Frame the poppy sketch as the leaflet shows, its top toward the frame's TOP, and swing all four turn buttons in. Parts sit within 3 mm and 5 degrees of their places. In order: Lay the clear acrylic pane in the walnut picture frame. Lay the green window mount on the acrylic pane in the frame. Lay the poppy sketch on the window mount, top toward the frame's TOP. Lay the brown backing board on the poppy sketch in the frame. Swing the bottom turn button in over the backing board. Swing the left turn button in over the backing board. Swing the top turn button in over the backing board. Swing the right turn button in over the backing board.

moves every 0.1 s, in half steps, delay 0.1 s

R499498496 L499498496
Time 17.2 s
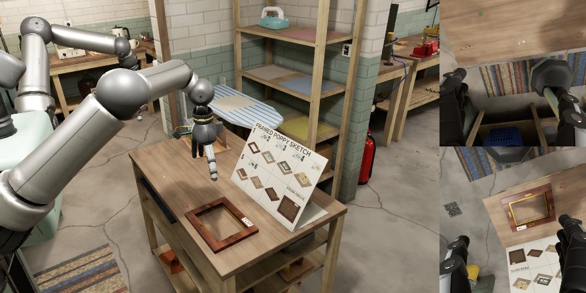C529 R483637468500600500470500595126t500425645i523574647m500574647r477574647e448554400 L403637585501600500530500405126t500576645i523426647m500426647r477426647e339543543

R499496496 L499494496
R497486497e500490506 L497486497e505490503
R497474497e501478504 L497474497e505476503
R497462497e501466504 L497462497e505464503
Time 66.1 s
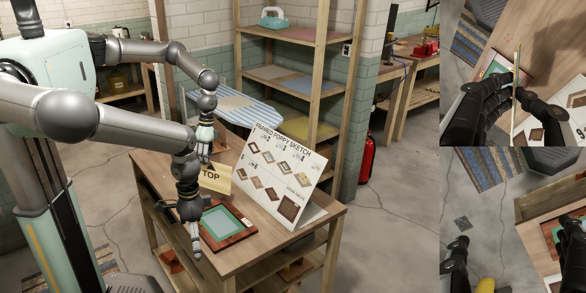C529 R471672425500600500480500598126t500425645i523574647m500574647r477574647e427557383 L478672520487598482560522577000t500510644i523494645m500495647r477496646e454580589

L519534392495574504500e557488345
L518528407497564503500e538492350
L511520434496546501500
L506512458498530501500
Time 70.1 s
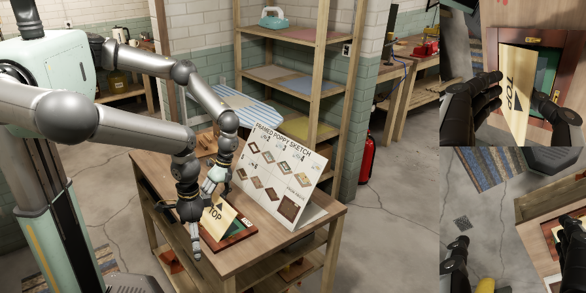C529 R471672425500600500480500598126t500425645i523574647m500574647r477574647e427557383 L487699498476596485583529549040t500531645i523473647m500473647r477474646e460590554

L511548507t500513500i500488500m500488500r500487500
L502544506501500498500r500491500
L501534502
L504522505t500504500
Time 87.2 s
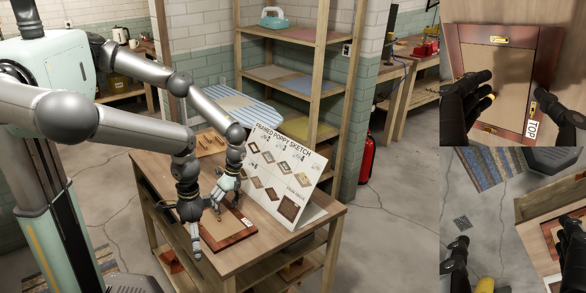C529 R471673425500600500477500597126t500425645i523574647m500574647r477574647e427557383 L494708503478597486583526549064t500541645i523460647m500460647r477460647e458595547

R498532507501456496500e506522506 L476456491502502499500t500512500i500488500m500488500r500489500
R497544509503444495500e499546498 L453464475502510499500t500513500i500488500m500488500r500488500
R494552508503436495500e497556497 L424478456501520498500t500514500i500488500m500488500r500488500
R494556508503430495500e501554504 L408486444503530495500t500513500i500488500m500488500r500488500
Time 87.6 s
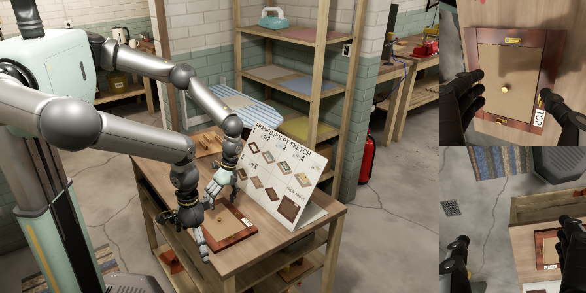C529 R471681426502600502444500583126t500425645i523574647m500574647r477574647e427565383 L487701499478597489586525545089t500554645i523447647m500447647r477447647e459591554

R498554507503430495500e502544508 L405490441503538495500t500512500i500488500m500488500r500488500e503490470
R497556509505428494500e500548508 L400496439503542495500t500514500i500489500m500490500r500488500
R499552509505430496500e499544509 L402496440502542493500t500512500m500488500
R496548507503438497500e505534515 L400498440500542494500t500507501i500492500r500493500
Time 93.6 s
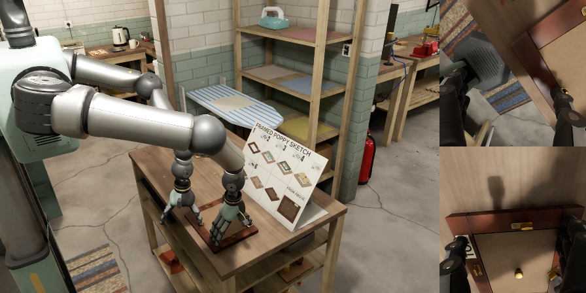C529 R500715473496600506414499449126t500422644i523578645m500575646r477574647e486589420 L455711491490600503596510473122t500566648i523426647m500426647r477426647e430595537

Ri500489505m500497502 L546502526501560502500t500516494e503502482
Rt500504502i500489505m500496502 L545504516502552501500t500520492e504502474
R493528496504500501500i500488505 L536504502502536499500t500522490e506506471
Rt500505502i500487505 L525502486500520500500t500523489e503508474
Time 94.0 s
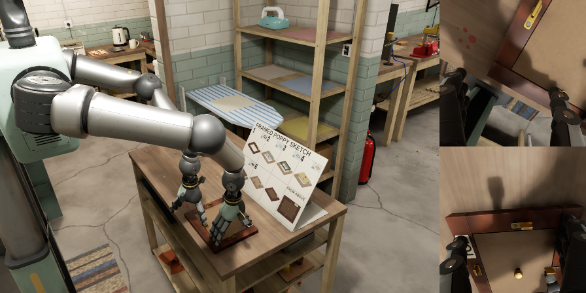C529 R500715473496600506414499449126t500423644i523578645m500575646r477574647e486589420 L462711496492599507579510439121t500564650i523426647m500426647r477426647e430595535

Ri500486505 Lt500526487e501510477
Rt500505502i500485505m500495502 Lt500530485
Rt500506502i500484505 Lt500532484
Lt500534482
Rt500507503i500483506m500495502 Lt500535481
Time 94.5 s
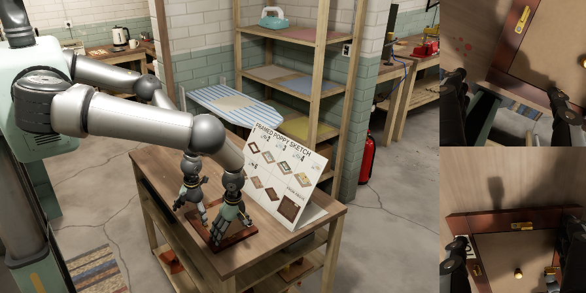C529 R500715473496600506414499449126t500422644i523578645m500575646r477574647e486589420 L462711496492599507577510437120t500564649i523426647m500426647r477426647e430596535

R493528496t500508503i500482506 L505502490t500536480
Ri500481506m500494502 L496498501t500536480
Rt500509504 L491488511t500534480
Ri500480507 L491478517498498501500t500530482
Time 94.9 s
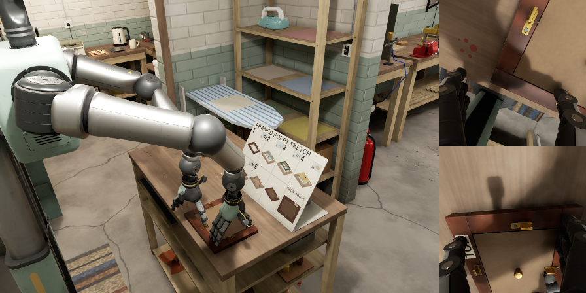C529 R500715473495600506414499449126t500422643i523578645m500575646r477574647e486589419 L460711499492599508577511437126t500580642i523426647m500426647r477426647e430595539

Rt500510504i500479507 L496472528498494499500
Ri500478507m500494502 L501474546499492498500t500506497
Rt500511504i500477507m500493502 L504484576500488500500t500484511
Ri500476507 L507496592500486500500t500478515
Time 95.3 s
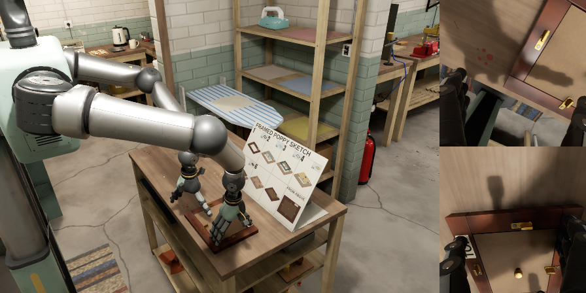C529 R500715473495600506414499449126t500422644i523578645m500575646r477574647e486589419 L460706509492599506581510442126t500596633i523426647m500426647r477426647e428591549

Ri500475508 L508500594500484500500t500480512
Rt500512505 L506504580499486502500
Rt500513505i500474508 L506520555500492500500
Ri500473508m500493503 L504532528500496500500
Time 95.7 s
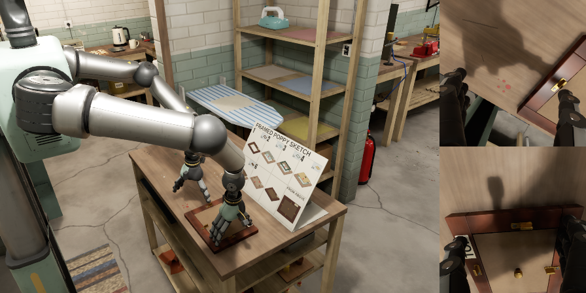C529 R500715473495600506414499449126t500422644i523578645m500574646r477574647e486589419 L462708526491599505586510450126t500577645i523426647m500426647r477426647e423591559

Rt500514505i500472508 L506528505
Ri500472508 L512520492501506502500
Rt500514506i500471508 L522520491503522503500t500497501
Rt500515506i500471508 L530518495504540505500
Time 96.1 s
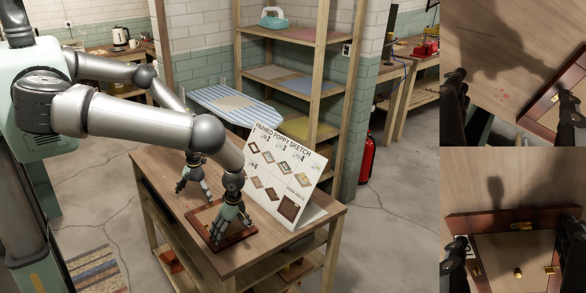C529 R500715473495600506414499449126t500422644i523577645m500573647r477574647e486589420 L464710527495600504583507444126t500578644i523426647m500426647r477426647e423592558

Ri500471508m500495502 L535516498504556507500t500496502
Rt500516506i500470508 L534512496506566506500e525506444
L531504491504572505500t500498501e518510455
Ri500468508 L526504488504570505500e510510464
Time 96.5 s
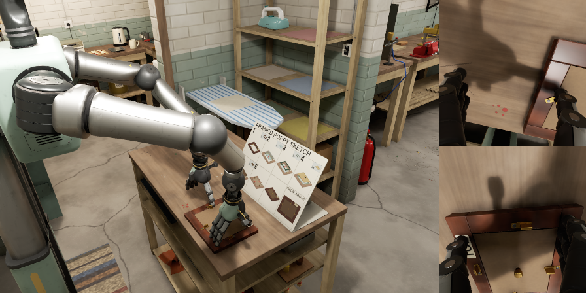C529 R500715473496600506414499449126t500423645i523577645m500574647r477574647e486589419 L472711528497600508551508414126t500573646i523426647m500426647r477426647e427591551

L518504484503566503500t500502499e513506467
Rt500516505i500467508 L512506484503558503500e507506475
Ri500466508 L502506485503542503500t500504498e505508482
L488506481501524504500t500505498
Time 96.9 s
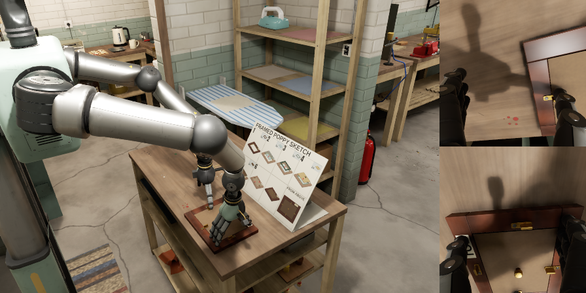C529 R500714473496600506414499449126t500424645i523577645m500574647r477574647e487589419 L477711527500600510518510402126t500571647i523426647m500426647r477426647e428592548

Ri500466508 L484508482501514504500t500506497
Ri500467507 L488506487t500507497
Rt500512504m500498501 Lt500507497
Rt500511504m500500501 Lt500507497
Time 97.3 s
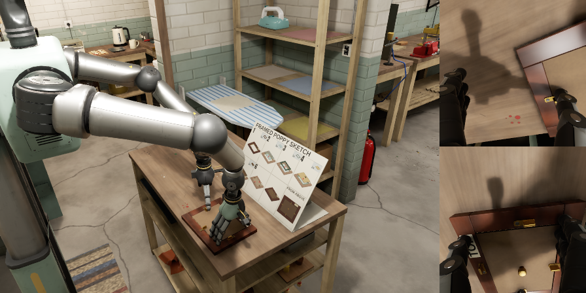C529 R500714473496600506415499448125t500427646i523573647m500570648r477574647e487589420 L475711526500600510512510401126t500573646i523426647m500426647r477426647e428592548

Rm500501500 Lt500507497
Rt500510503m500502499
Rt500509503m500502499 L498502494t500507497
Ri500471507 L502498499
Rt500508503m500502499 L507494502t500507497
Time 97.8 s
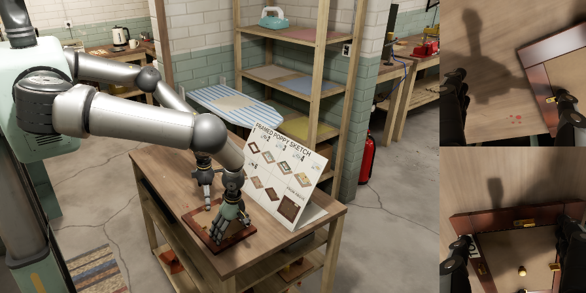C529 R500714473495600506415499448126t500427646i523572647m500572648r477574647e487589420 L476711527499600510511510401126t500576645i523426647m500426647r477426647e428592548

R493532492m500502499 L507490504
R493520492t500507503i500472506 L503490503500494500500t500503498
R495506491504500499500 L494490502499482498500t500498501
R501492489504490499500t500507502i500475505 L482486497498464499500t500496502
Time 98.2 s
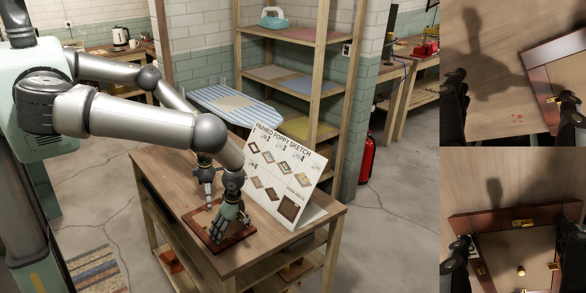C529 R500714473494600505415498448126t500427646i523567649m500573647r477574647e487588419 L476709527499600510517510402126t500580643i523426647m500426647r477426647e428591549

R507476488503476497500t500505502i500479504 L474482496498446499500t500496502
R511470488498458494500t500499500i500489502 L470490490495434497500
R517468488494438494500t500494498i500513498e504474513 L469498487495424497500t500498501
R523478493492428494500t500493497i500523495e499492525 L474502483495422497500
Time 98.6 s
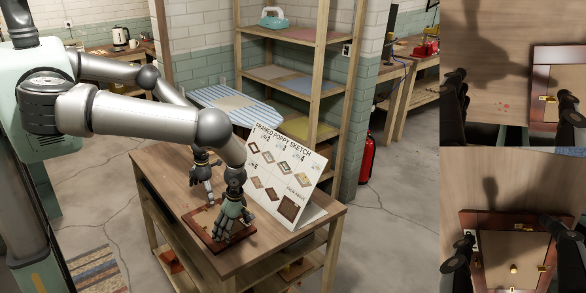C529 R503708470496600501434498425126t500430648i523550653m500574647r477574647e488583419 L471707525497600505560506420126t500577645i523426647m500426647r477426647e424593557

R530488501490422495500i500523494e495498537 L478504477495420497500
R534494508490420495500t500496498i500515495e492504549 L487504471495422497500
R538494514488416495500e488512550 L492504467493420498500
R536492522488418495500e486512557 L502502464495420497500
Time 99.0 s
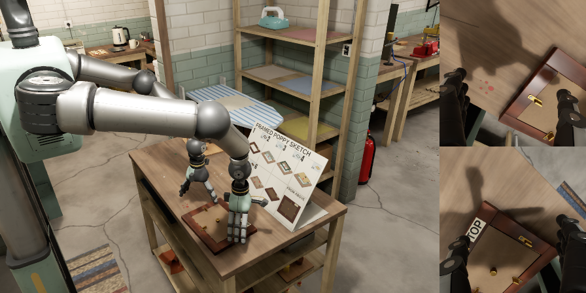C529 R511706471501600492488493401126t500425645i523572647m500574647r477574647e487583427 L468708519497600499595502467126t500576645i523426647m500426647r477426647e419599559

R534494529490418495500e485508561 L505502463495420497500
R534492538489420493500e481512556 L514500462495422497500
R532494543489424493500e478514557 L521502464495424497500
R522504539492436494500e478520551 L522510468495436497500
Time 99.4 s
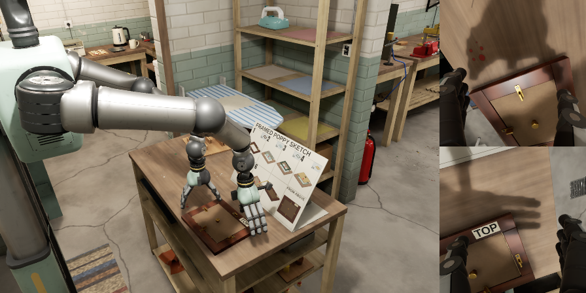C529 R519705479511599487545484412126t500424645i523573647m500574647r477574647e484584439 L471709511501600494597500525126t500576645i523426647m500426647r477426647e417605556

R519512534494446495500e477526547 L521520473497446497500
R510522520495464497500e476530539 L515530481498462499500
R503524511498476499500 L510536484498474499500
R491516499 L502534493499486498500
